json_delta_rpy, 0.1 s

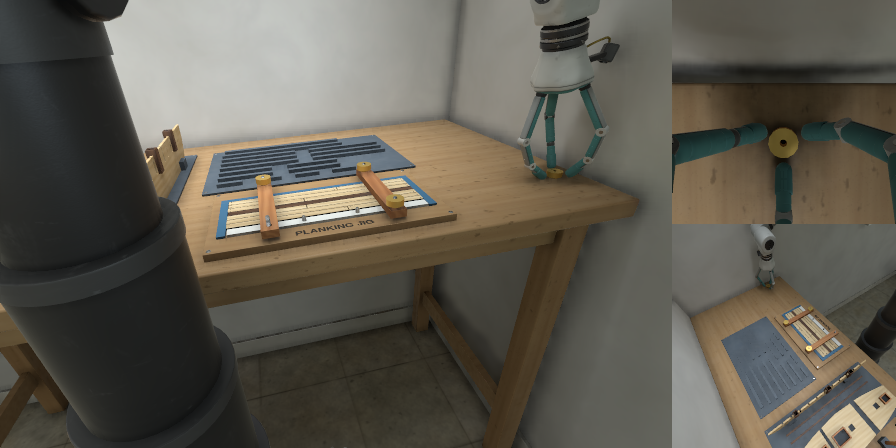R 395 -550 836, 6 -21 -98, -96 24 -11, 34, tips 0 -23 200, 20 12 199, -20 11 199. Base. Camera -201 -196 1070, 87 6 -49, 4 -100 -6

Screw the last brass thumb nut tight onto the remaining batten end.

{"arm": {"grip": 0.18, "thumb": {"thumb_x": 0.0, "thumb_y": 3.2, "thumb_z": 0.0}, "index": {"index_x": -1.3, "index_y": -1.0, "index_z": -0.4}, "middle": {"middle_x": 2.6, "middle_y": -1.1, "middle_z": -0.3}}}
